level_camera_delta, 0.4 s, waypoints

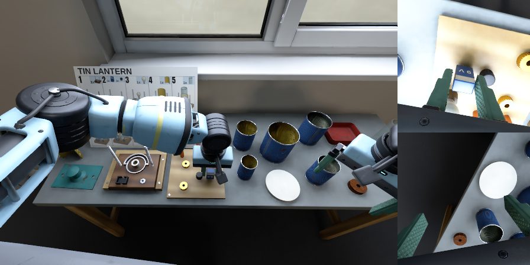R 323 378 160, 0 100 1, -63 -1 78, 110. L 39 538 281, 0 100 1, -100 0 4, 32. Base. Head 6 50. Camera 584, 0 77 64, 100 0 0

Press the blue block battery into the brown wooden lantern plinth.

R500500500500500500500 L500496500500500500468
